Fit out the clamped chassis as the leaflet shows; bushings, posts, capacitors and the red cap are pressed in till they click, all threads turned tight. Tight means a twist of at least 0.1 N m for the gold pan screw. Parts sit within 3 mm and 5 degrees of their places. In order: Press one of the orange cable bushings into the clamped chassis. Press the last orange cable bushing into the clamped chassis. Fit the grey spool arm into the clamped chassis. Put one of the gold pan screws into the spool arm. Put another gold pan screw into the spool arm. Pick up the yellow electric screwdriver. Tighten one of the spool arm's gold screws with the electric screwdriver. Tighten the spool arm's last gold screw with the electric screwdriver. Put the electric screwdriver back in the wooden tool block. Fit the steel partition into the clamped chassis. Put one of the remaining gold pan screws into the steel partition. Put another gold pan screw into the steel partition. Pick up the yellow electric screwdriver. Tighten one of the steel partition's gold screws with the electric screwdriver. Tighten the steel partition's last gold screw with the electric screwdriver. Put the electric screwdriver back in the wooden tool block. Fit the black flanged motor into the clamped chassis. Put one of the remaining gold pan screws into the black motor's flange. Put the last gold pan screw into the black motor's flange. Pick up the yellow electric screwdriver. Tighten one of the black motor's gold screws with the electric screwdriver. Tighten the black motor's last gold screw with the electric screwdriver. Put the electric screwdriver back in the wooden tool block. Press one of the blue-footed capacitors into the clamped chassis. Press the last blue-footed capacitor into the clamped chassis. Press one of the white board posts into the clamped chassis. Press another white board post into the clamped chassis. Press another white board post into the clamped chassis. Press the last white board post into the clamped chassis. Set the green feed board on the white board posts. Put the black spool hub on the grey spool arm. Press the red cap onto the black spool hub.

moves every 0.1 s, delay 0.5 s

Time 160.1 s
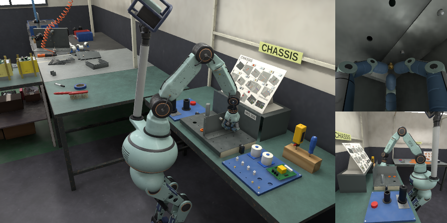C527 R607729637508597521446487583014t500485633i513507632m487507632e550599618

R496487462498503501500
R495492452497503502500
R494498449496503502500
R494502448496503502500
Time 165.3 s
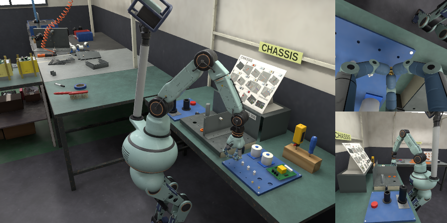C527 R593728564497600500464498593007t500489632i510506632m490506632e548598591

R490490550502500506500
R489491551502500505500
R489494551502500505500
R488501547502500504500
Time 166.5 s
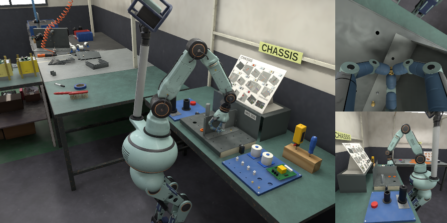C527 R579725621478598505464488592007t500489632i510506632m490506632e542593615

hold
R500501500
R499503500
R498504501i498498498m503498498
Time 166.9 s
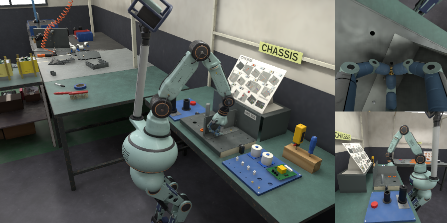C527 R578729621478597505464487592007t500489632i510506632m490506632e545594615

R497505501
R498504500
R499503500
R500501500
hold
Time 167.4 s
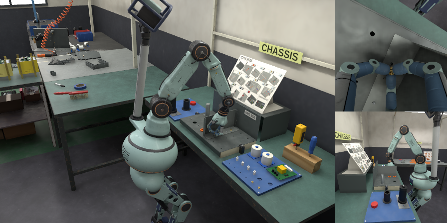C527 R577730621478597505464487592007t500489632i510506632m490506632e545595616

hold
R500501500
R500502500
R500503500
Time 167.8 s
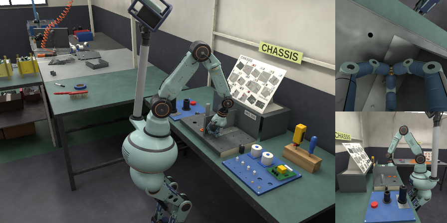C527 R577731621478597505464487592007t500489632i510505632m490506632e546595616

R500504500
R499504500
R499503500
R498502501
R497501501
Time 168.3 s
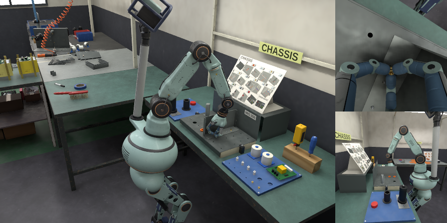C527 R577732621478597505464487592007t500489632i510505632m490506632e546596616

R498501501i495498498
R498501501
hold
Ri497499499
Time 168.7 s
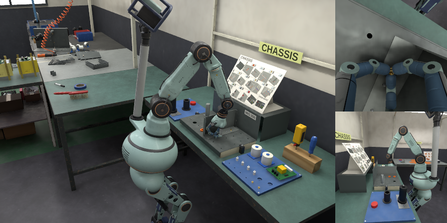C527 R576733621478597505464487592007t500489631i511505632m490505631e547596616

Rt500501500i499500500m501500500
Rt500499500i501501500m499501500
Rt500498500i502501500m498501500
hold
R499501500
R499500500
R500497500t500499501
R502494500m500501501
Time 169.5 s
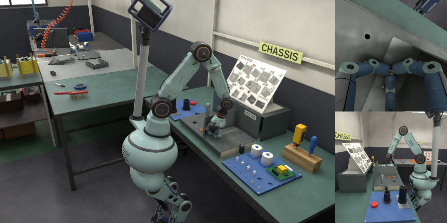C527 R576733621478598505464487592010t500487631i512506632m488505631e547596616

R503492499m500501500
R503492499i501501500
R502495500t500499500m500501500
Rm500501501
R500500500t500499501i500501500
